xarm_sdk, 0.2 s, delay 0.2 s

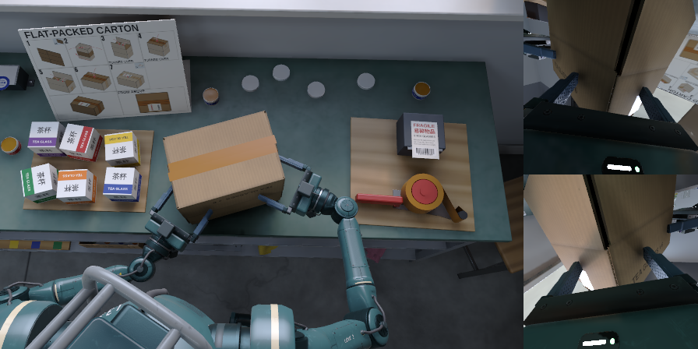R 472 -216 138, 41 91 0, -91 41 0, 110. L 404 0 139, 85 -52 -1, 52 85 1, 110. Base. Camera 124 -194 1265, 30 0 -95, 2 -100 0
right.set_servo_cartesian([471.5, -216.5, 138.3, 150.4, 89.7, -144.1])
right.set_gripper_position(850)
left.set_servo_cartesian([403.6, -0.1, 138.8, 141.1, 89.5, 109.5])
left.set_gripper_position(850)
base.move(0.0, 0.0, 0.0)

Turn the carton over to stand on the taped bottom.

right.set_servo_cartesian([473.6, -208.3, 178.1, 129.2, 79.7, -164.8])
left.set_servo_cartesian([413.1, -0.4, 177.2, 226.5, 79.4, 193.3])
base.move(0.0, 0.1, 0.0)
